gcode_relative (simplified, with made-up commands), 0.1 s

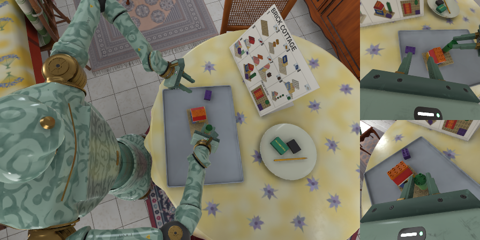R 535 113 100, 34 71 -61, 91 -42 0, 31. L 461 299 159, 72 -26 -64, -33 -94 1, 40. Base. Camera 384 -83 1039, 2 25 -97, 100 -6 1

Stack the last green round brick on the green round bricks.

T1 G91 G1 X0.9 Y0.6 Z-3.0 A0.0 B0.0 C0.0 S20.7
